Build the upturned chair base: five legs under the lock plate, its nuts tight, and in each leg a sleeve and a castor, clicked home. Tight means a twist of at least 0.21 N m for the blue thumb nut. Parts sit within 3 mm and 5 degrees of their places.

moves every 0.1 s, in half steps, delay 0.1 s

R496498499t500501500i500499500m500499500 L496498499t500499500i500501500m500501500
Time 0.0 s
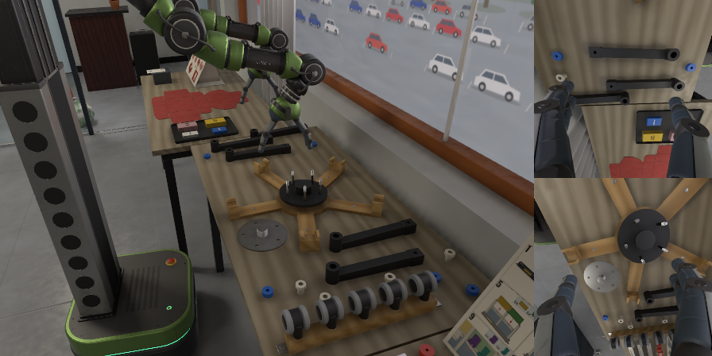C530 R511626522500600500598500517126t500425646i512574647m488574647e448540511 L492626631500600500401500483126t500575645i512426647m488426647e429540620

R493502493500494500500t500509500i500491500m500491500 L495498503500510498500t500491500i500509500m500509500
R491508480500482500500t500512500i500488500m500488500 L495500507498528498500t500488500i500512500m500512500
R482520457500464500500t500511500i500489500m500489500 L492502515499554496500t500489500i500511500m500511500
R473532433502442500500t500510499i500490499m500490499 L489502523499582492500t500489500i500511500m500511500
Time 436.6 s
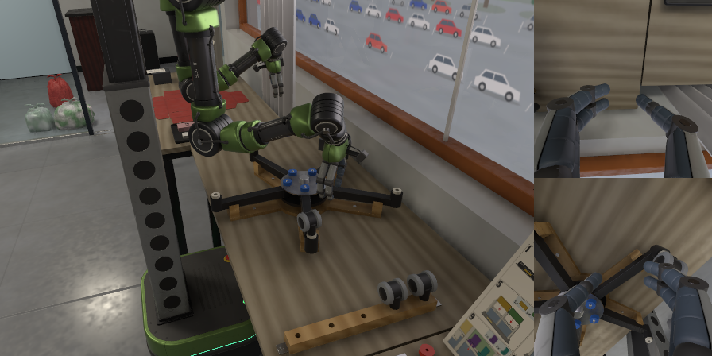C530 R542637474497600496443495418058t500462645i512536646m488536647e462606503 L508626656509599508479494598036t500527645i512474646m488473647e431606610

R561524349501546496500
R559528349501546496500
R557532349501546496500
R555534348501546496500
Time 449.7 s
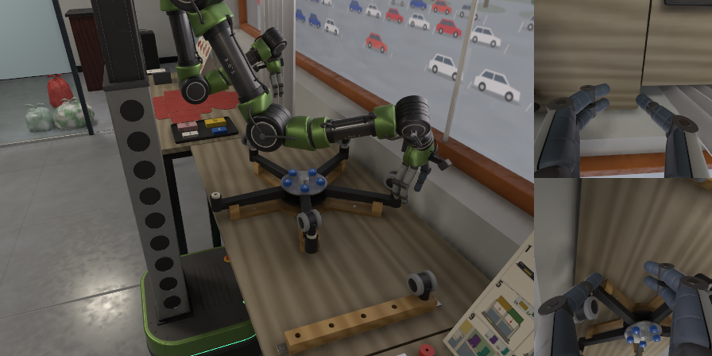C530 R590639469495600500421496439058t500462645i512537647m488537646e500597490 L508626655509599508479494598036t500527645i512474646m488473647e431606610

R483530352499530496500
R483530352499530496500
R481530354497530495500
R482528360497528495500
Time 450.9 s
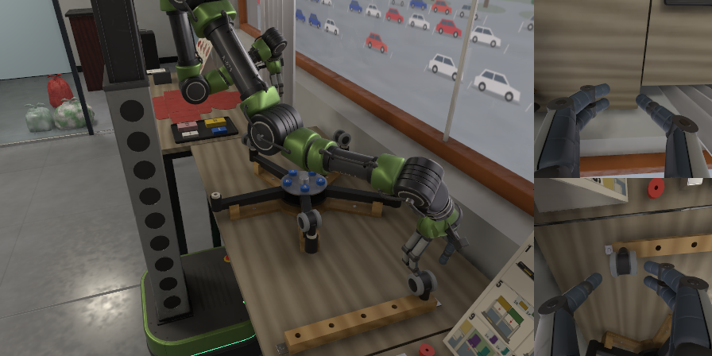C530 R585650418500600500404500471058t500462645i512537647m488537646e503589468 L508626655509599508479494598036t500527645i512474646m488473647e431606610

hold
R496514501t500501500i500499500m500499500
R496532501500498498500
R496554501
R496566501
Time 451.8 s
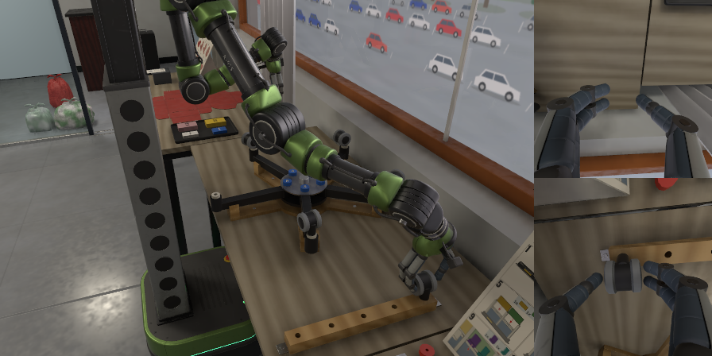C530 R585663418500600500405500470056t500463645i512536647m488536647e504587467 L508626655509599508479494598036t500527645i512474646m488473647e431606610

hold
hold
hold
Rt500505500i500495500m500495500
hold
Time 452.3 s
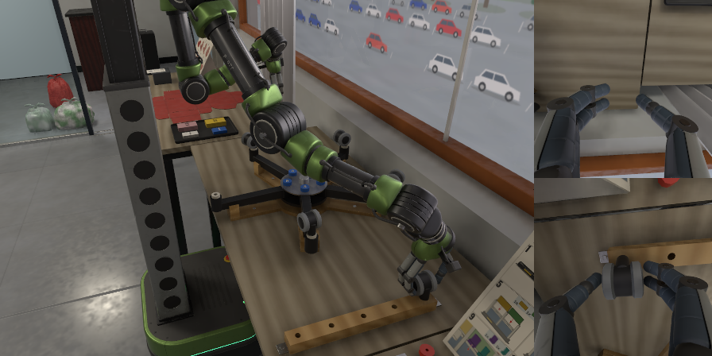C530 R585665418500600500405500470056t500463645i512536647m488536647e504587467 L508626655509599508479494598036t500527645i512474646m488473647e431606610

Ri500495500m500495500
Rt500504500i500495500m500495500
Rt500504500i500495500m500495500
Rt500500501i500499500m500499500
Rt500514497i500489498m500490498
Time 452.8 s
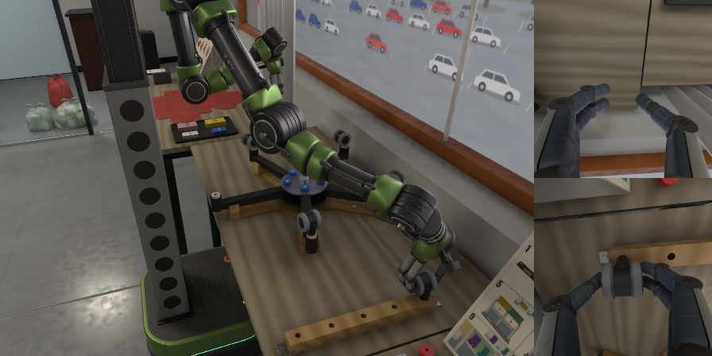C530 R585665418500600500405500470046t500468645i512531647m488530647e504587467 L508626655509599508479494598036t500527645i512474646m488473647e431606610

Rt500528490i500478494m500479494
Rt500538482i500470489m500471489
Rt500535483m500470489
R498490502t500535484i500468488m500468488
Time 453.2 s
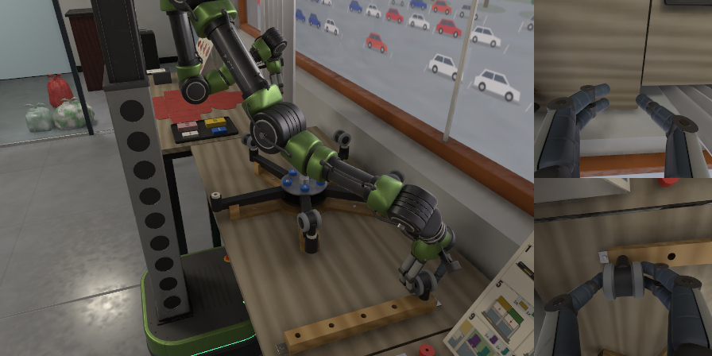C530 R585665418500600500405500470042t500471644i512530647m488530647e504587467 L508626655509599508479494598036t500527645i512474646m488473647e431606610

R498480502
R498464502
R498448502
R498444500
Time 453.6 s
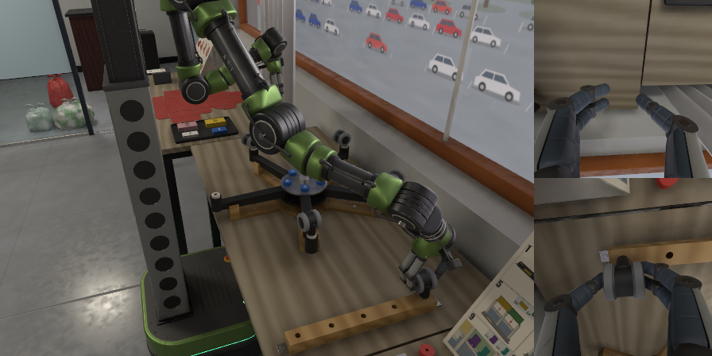C530 R585663418500600500405500470042t500471644i512530647m488530647e503588467 L508626655509599508479494598036t500527645i512474646m488473647e431606610

R498448500
R498464502
R498478502
hold
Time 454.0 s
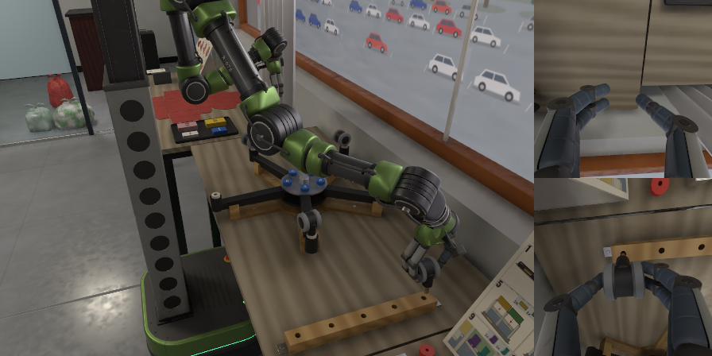C530 R585654418501600500405501470042t500471644i512530647m488530647e502589468 L508626655509599508479494598036t500527645i512474646m488473647e431606610

hold
hold
R493496519500494500500
R486494542500488500500
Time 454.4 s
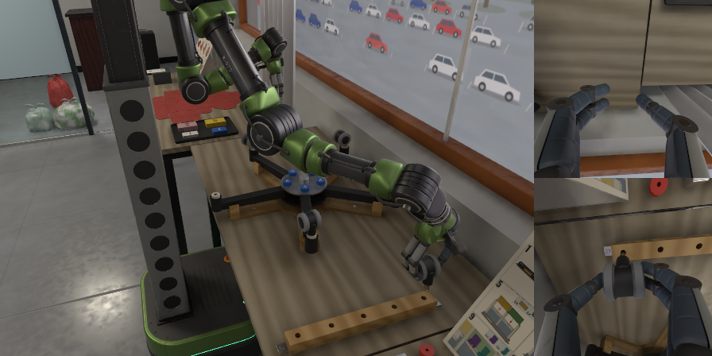C530 R585653418500600500405500470042t500471644i512530647m488530647e502589468 L508626655509599508479494598036t500527645i512474646m488473647e431606610

R476490577500476502500
R468486608500466502500
R460484632500458502500
R457484643500456502500
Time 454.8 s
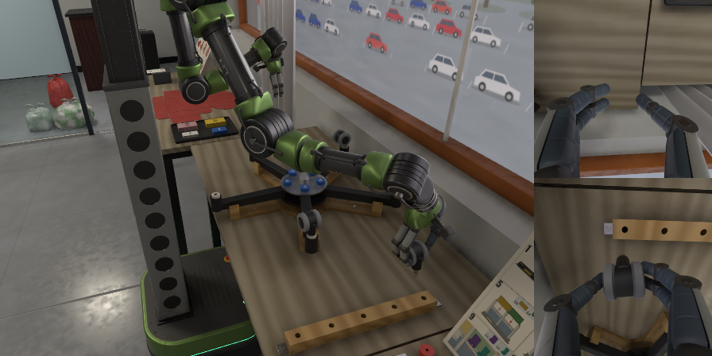C530 R581652432500600500410499456042t500471644i512530647m488530647e498594475 L508626655509599508479494598036t500527645i512474646m488473647e431606610

R455486643500456502500
R458486633501458504500
R466488608501466504500
R474490579502474502500
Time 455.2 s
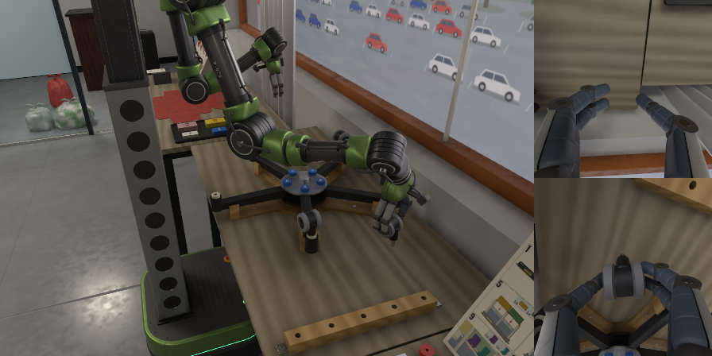C530 R574650456498600499424498435042t500471644i512530647m488530647e488601487 L508626656509599508479494598036t500527645i512474646m488473647e431606610

R485494544
hold
R497498506
hold
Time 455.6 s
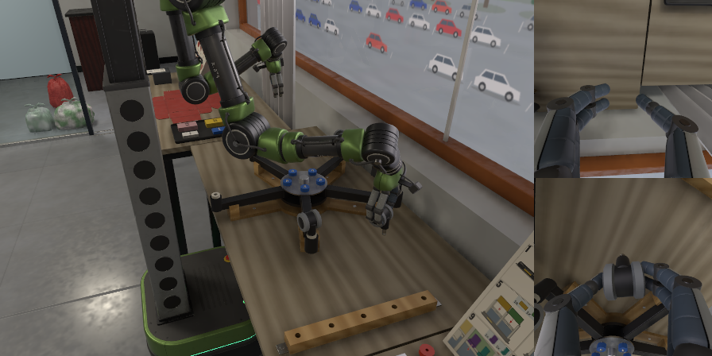C530 R572649463498600499430498428042t500471644i512530647m488530647e484602491 L508626655509599508479494598036t500527645i512474646m488473647e431606610

hold
B498499500
B490495500
Rt500534486 B480489500
B470483500
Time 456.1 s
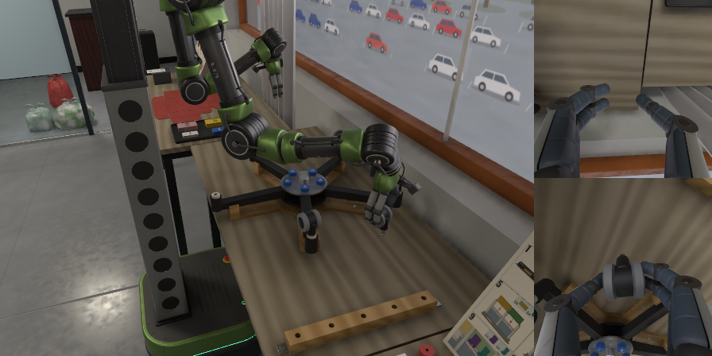C530 R570649462497600499430497428042t500471644i512530647m488530647e483602490 L507627654509599507479495598036t500527645i512474646m488473647e430606609

B461478500
B453473500
B448471500
B445469500
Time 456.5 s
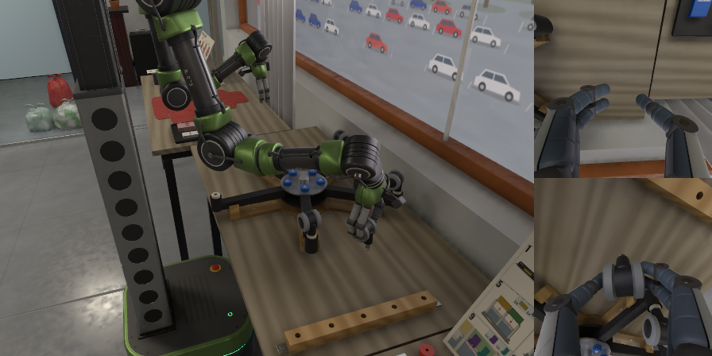C530 R555649446498600499430498428042t500471644i512530647m488530647e470602476 L492626638509599507479494598036t500527645i512474646m488473647e417606595

B444469500
B445469501
B449471500
B453473500
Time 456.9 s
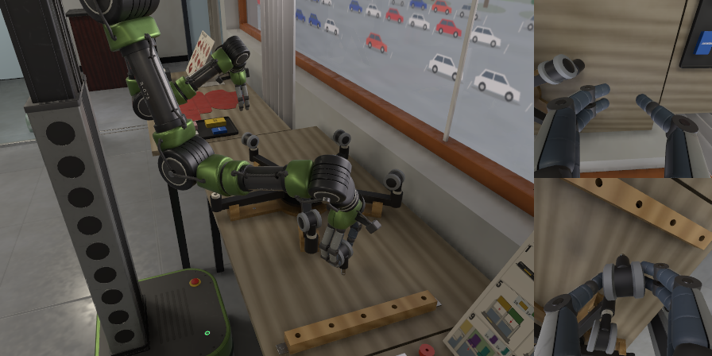C530 R536649425498600500430498428042t500471644i512530647m488530647e451602455 L473626617509599508479494598036t500527645i512474646m488473647e398606574

B459477500
B468482500
B478488500
B487493500
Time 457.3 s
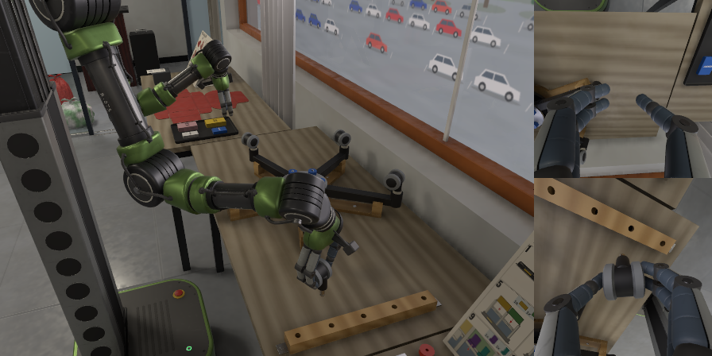C530 R523649411498600500430498428042t500471644i512530647m488530647e437602440 L459626603509599508479494598036t500527645i512474646m488473647e384606559

hold
hold
hold
hold
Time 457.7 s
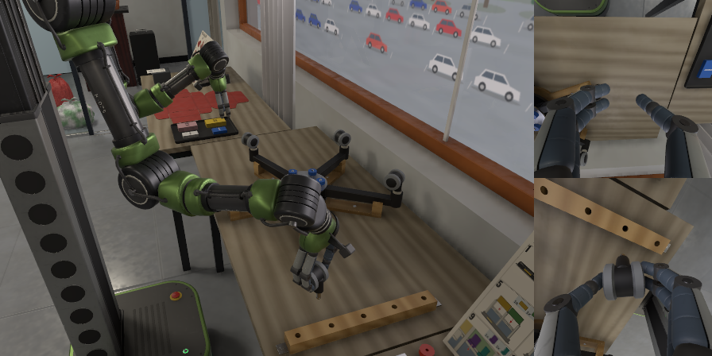C530 R522649410498600499430498428042t500471644i512530647m488530647e435602437 L459627602509599508479494598036t500527645i512474646m488473647e382606556

hold
hold
R496498499
hold
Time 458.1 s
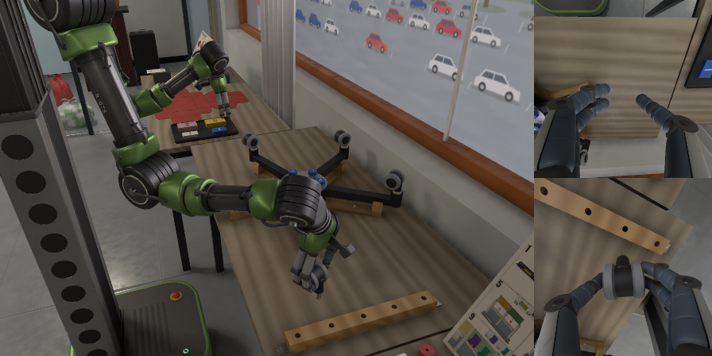C530 R522649410498600499430498428042t500471644i512530647m488530647e435602437 L458626602509599508479494598036t500527645i512474646m488473647e381606556

hold
hold
hold
hold
R486496516500496500500
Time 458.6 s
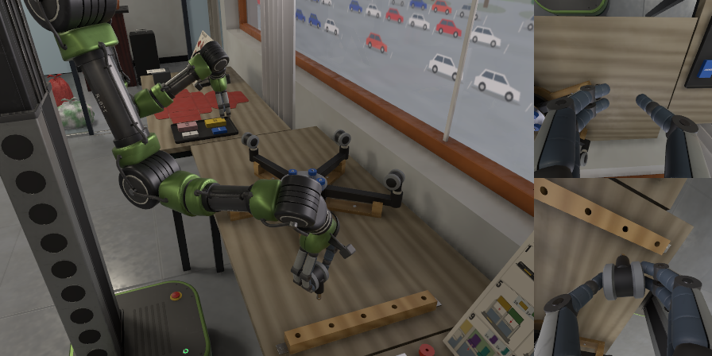C530 R522649410498600499430498428042t500471644i512530647m488530647e435602437 L459626602509599508479494598036t500527645i512474646m488473647e381606556

R474492537500490500500
R454488568500482502500
R436482594500474502500
R421480614502470502500
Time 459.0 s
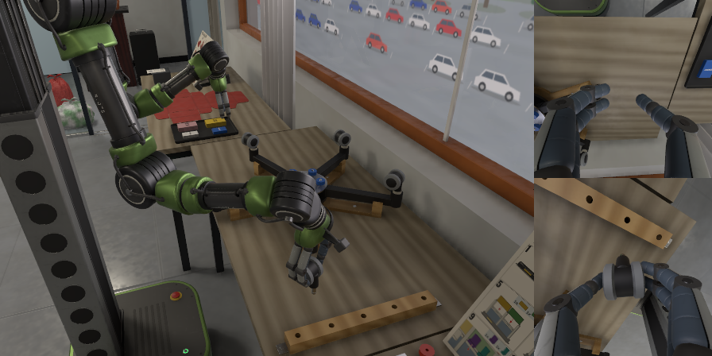C530 R518648415497600499434498425042t500471644i512530647m488530647e431603440 L458626602509599508479494598036t500527645i512474646m488473647e381606556

R413478623502468502500
R411478626502466502500
R411480626502466502500
R410480628501464504500
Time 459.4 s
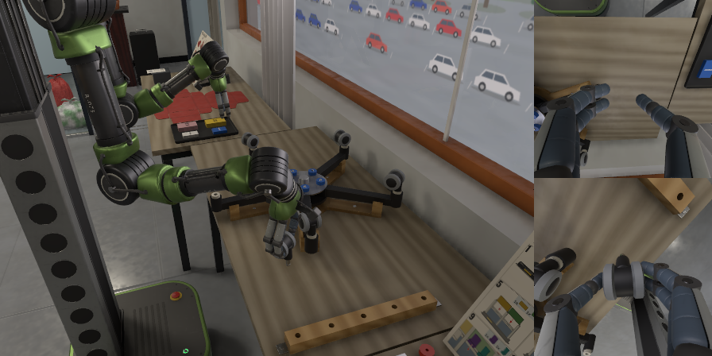C530 R504645435497600498449497414042t500471644i512530647m488530647e417606448 L458626602509599508479494598036t500527645i512474646m488473647e381606556

R410480628503464505500
R410478628503464505500
R409478626504466503500
R409480626504466503500
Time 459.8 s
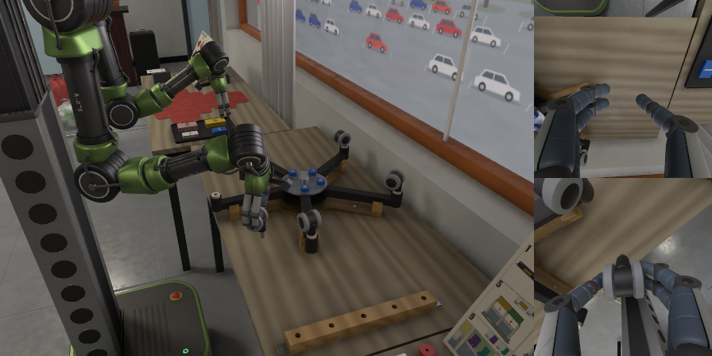C530 R489642457495600498469497405042t500471644i512530647m488530647e403606451 L458626602509599508479494598036t500527645i512474646m488473647e382606556

R409480626504466503500t500533487i500467487
R410482628503464505500
R412482629503464505500
R412484629503466505500
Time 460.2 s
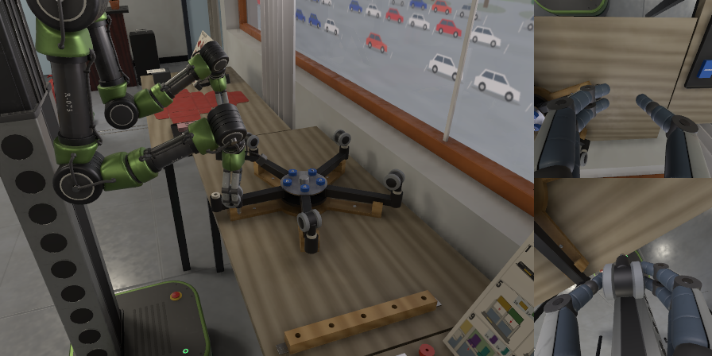C530 R473638479494600498489497401042t500471644i512530647m488530646e393604446 L458626602509599508479494598036t500527645i512474646m488473647e382606556

R413488625504468503500
R423496608504472503500
R439508586504476503500
R462522553
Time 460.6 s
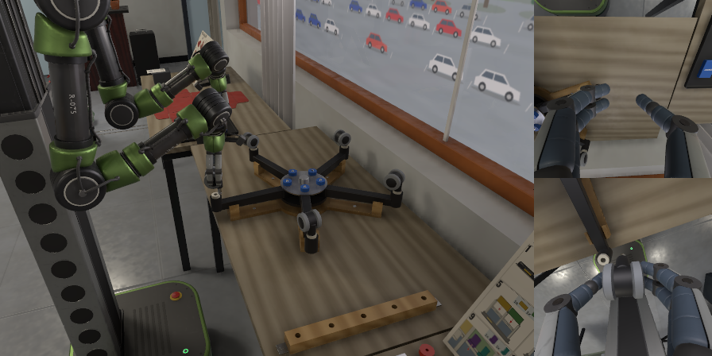C530 R459636500493600497509497400042t500471644i512530646m488529646e395604439 L458627602509599508479494598036t500527645i512474646m488473647e382606556

R480532527
R493526509
R498514502502498500500
hold
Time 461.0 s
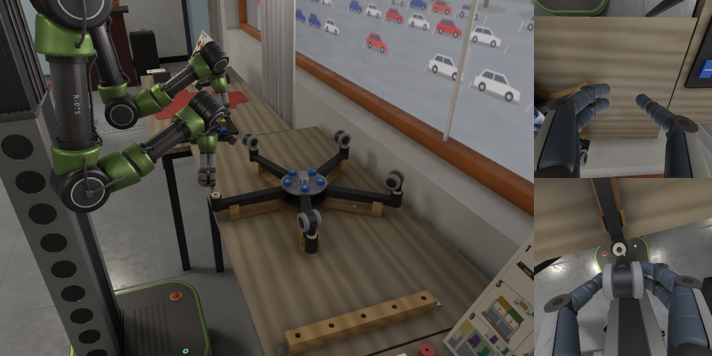C530 R454641507492600497515498401042t500471644i512530646m488529646e396604437 L458627602509599508479494598036t500527645i512474646m488473647e382606556

hold
R498498500
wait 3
R498500498
hold
hold
R498498498
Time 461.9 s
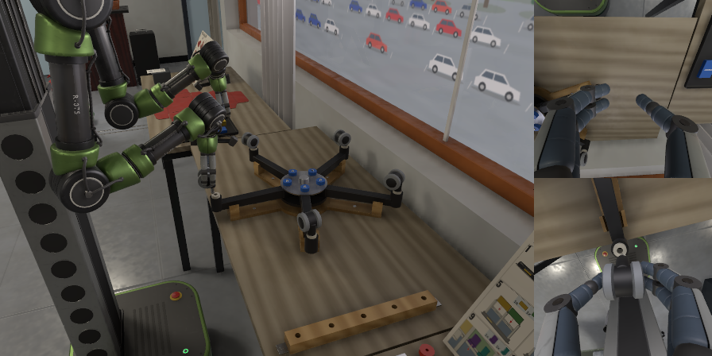C530 R454641507492600498516499401042t500471644i512530646m488529646e396604437 L458627602509599508479494598036t500527645i512474646m488473647e382606556

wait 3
R505496505502500500500
R511496510504500501500
R511496510
hold
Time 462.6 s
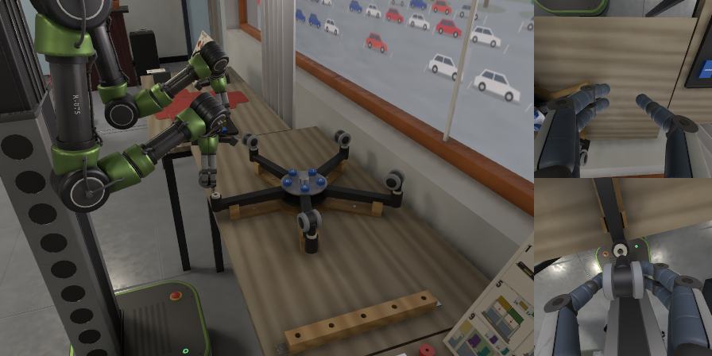C530 R455641508492600499516500401042t500471644i512530646m488529646e397604438 L458626602509599508479494598036t500527645i512474646m488473647e382606556

hold
hold
R498500498
R500504498
R500512498
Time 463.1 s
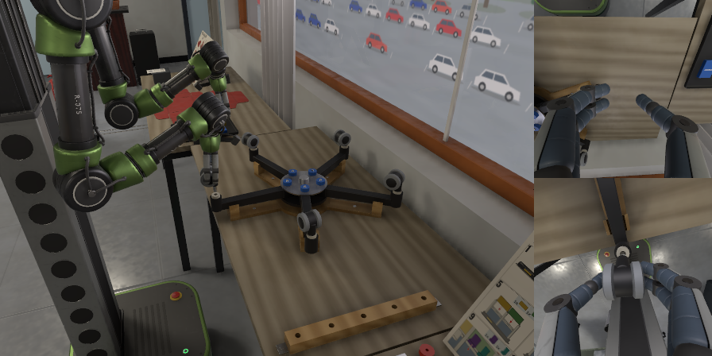C530 R455641509492600499516501401042t500471644i512530646m488529646e397604438 L458626602509599508479494598036t500527645i512474646m488473647e382606556

R500518500
R498524500
R498522500
R498516500
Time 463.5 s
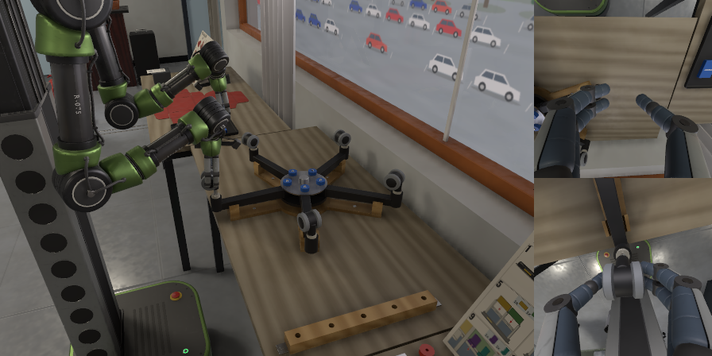C530 R456644509492600499516501401042t500471644i512530646m488529646e397604438 L458627602509599508479494598036t500527645i512474646m488473647e382606556

hold
hold
hold
R498506498
R498516498
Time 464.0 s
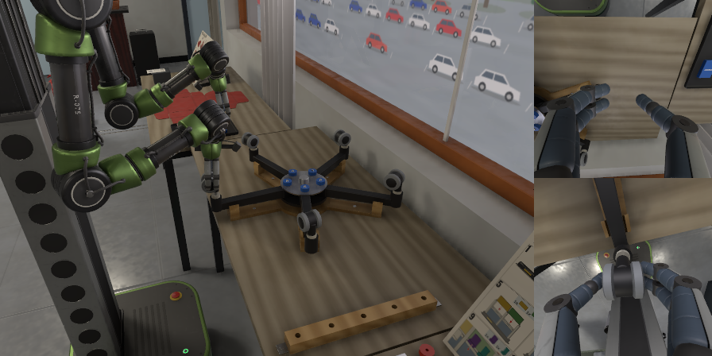C530 R456646509492600499516501401042t500471644i512530646m488529646e397604438 L458627602509599508479494598036t500527645i512474646m488473647e382606556

R498524500
R498528500
R498528500
R498528498
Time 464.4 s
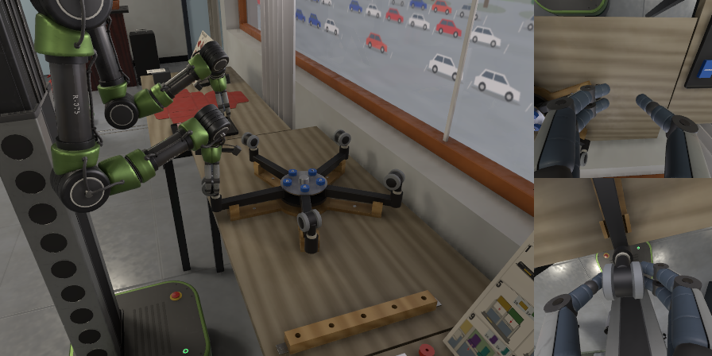C530 R455649509492600499516501401042t500471644i512529646m488529646e396604438 L458626602509599508479494598036t500527645i512474646m488473647e382606556

R500530498t500536484i500470490m500470490
R500528498
hold
hold
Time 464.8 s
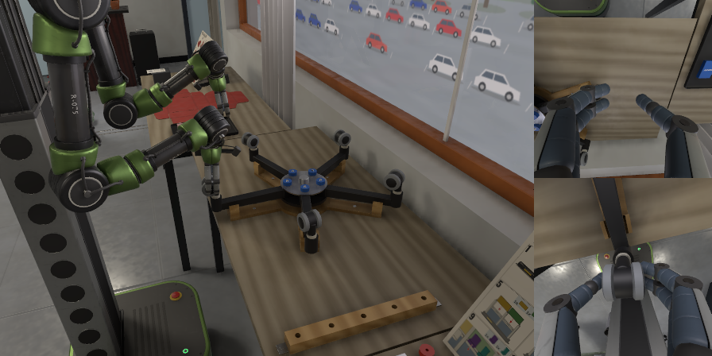C530 R455650509492600500516501401042t500471644i512530646m488530646e396604438 L458626602509599508479494598036t500527645i512474646m488473647e381606556

hold
R501528496
R501530496
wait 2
R501520496
R501510496
R501500496
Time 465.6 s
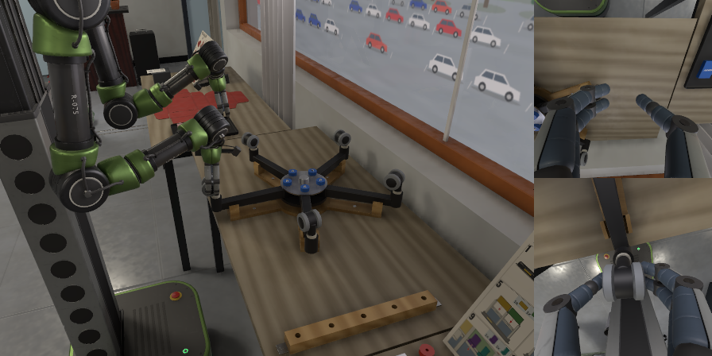C530 R455650509492600500516501401042t500472644i512530646m488530646e396604438 L458626602509599508479494598036t500527645i512474646m488473647e382606556

R500492498
R500492498
hold
hold
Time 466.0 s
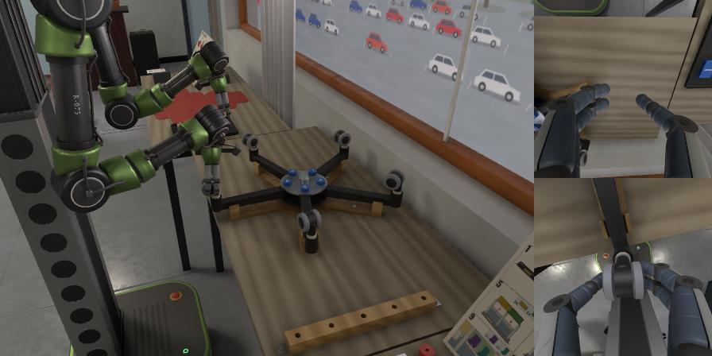C530 R455649509492600499516500401042t500471644i512530646m488530646e396604438 L458627602509599507479494598036t500527645i512474646m488473647e382606556

Rt500528490i500476493m500476493
R500494498t500510498i500492499m500492499
Rt500499500i500501500m500501500
Rt500498500i500502500m500502500
Rt500498500i500503500m500503500
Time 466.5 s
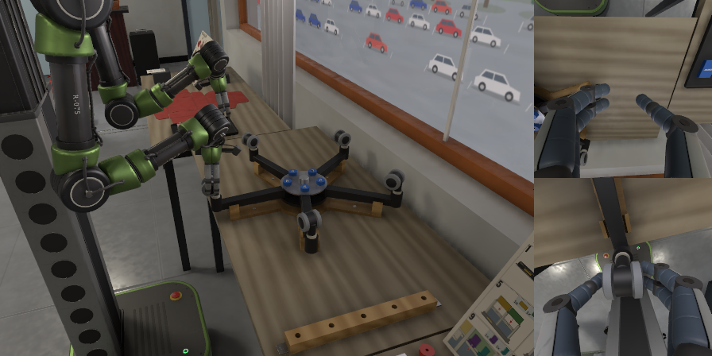C530 R455649509492600499516501401046t500469645i512531647m488531647e396604438 L458626602509599508479494598036t500527645i512474646m488473647e382606556

Rt500497500i500504500m500504500
Rt500495500i500504500m500505500
Rt500495501i500504500
hold
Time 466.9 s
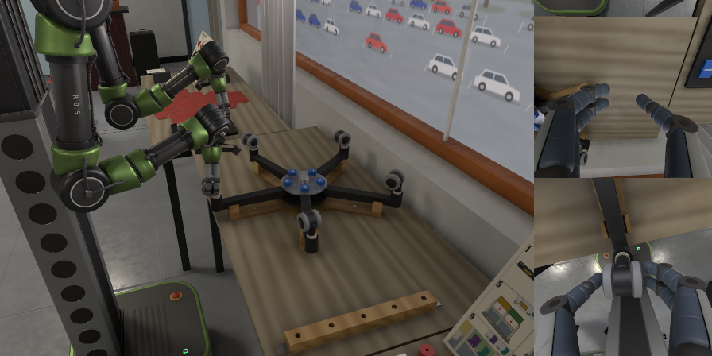C530 R456649509492600499516501401054t500465645i512535647m488535647e396604438 L458626602509599508479494598036t500527645i512474646m488473647e382606556

hold
R498496500
R498480500
R498458498
R503430494500502500500
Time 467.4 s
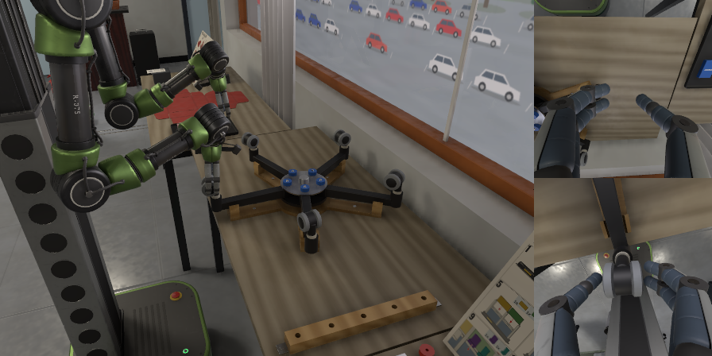C530 R456648509492600499516501401058t500462645i512537647m488537647e396604438 L458626602509599508479494598036t500527645i512474646m488473647e382606556

R512412486500508500500
R534414465498518498500
R557432440496530497500
R581452415497542495500
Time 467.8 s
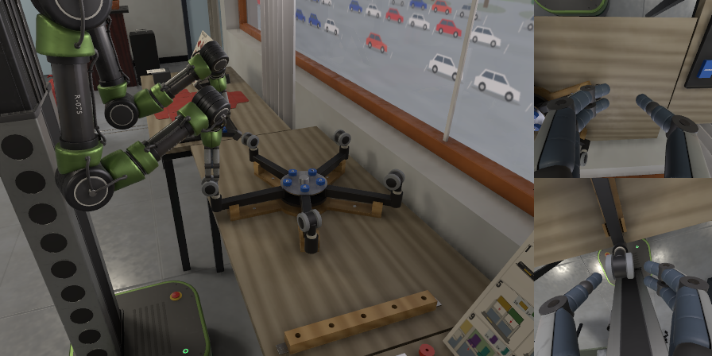C530 R458634506492600500512501401058t500462645i512537647m488537647e398605440 L458626602509599508479494598036t500527645i512474646m488473647e382606556

R595468401497552495500
R603480390497556493500
R608488386497558493500
R610494387497558493500
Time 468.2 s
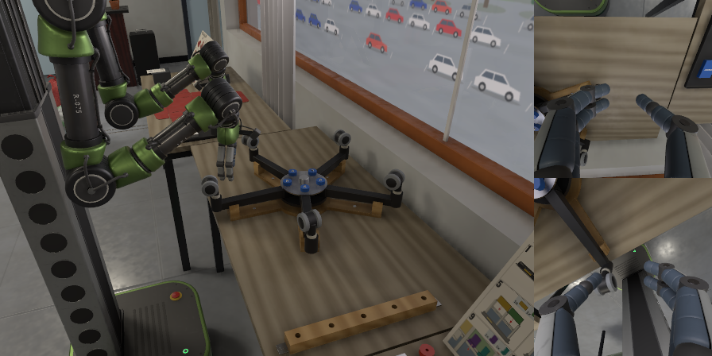C530 R474628491495600501483500401058t500462645i512537647m488537647e399605445 L458626602509599508479494598036t500527645i512474646m488473647e382606556

R610496387497558495500
R605498390497556493500
R596498399497552493500
R577498418497542495500
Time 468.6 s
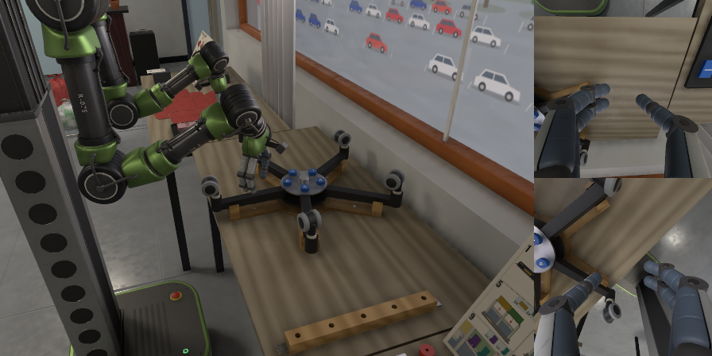C530 R493627472497600501451500413058t500462645i512537647m488537647e407606449 L458626602509599508479494598036t500527645i512474646m488473647e382606556

R555498441499530496500
R531500466498516498500
hold
hold
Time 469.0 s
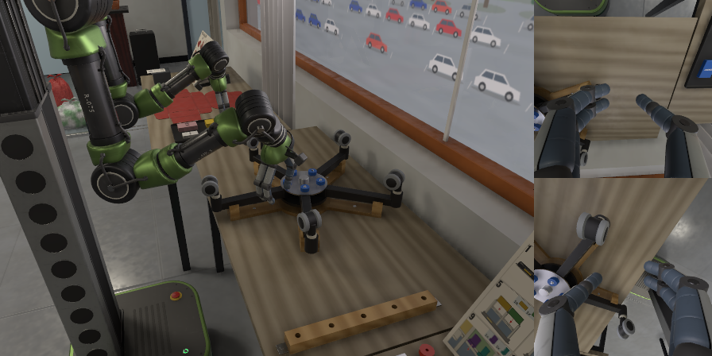C530 R504626460499600501434500425058t500462645i512537647m488537647e414606450 L458626602509599508479494598036t500527645i512474646m488473647e381606556

hold
hold
hold
hold
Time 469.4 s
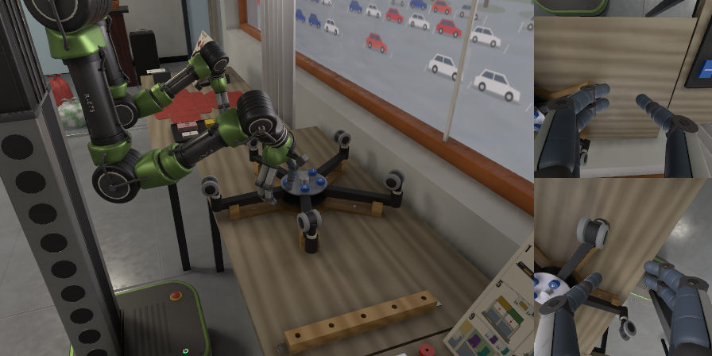C530 R505627459500600500434500425058t500462645i512537647m488537647e414606450 L458626602509599508479494598036t500527645i512474646m488473647e381606556

hold
hold
hold
hold
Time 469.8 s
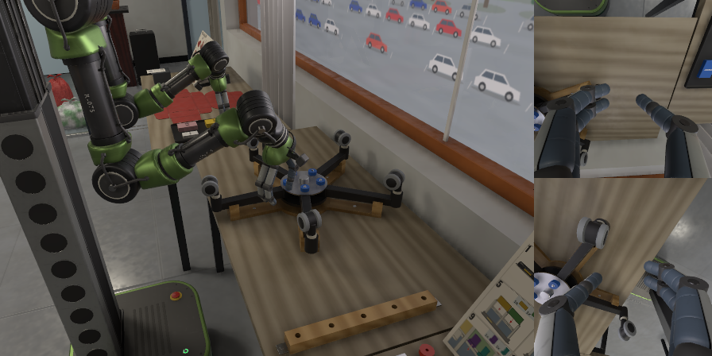C530 R505627460500600500434500425058t500462645i512537647m488537647e414606450 L458626602509599508479494598036t500527645i512474646m488473647e381606556

done
